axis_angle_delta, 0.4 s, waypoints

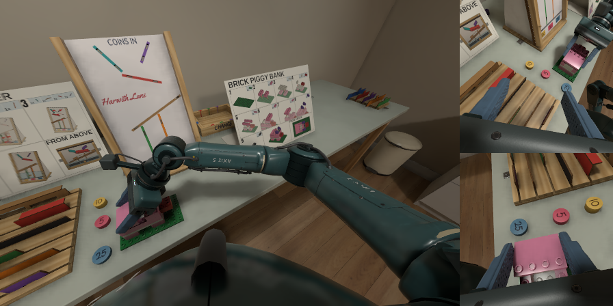R 305 238 73, -29 68 -68, 92 39 0, 63. L 229 471 223, 59 -49 -64, -64 -76 -1, 73. Base. Head -5 43. Camera 112 -8 439, 73 -6 -68, -9 -100 0

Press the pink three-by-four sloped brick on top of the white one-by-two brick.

right position: 0.2 -0.3 -2.1; rotation: -0.96 -0.19 0.20 1.8; gripper: 5.3
left position: 0.0 0.0 0.0
base: 0.0 0.0 0.0
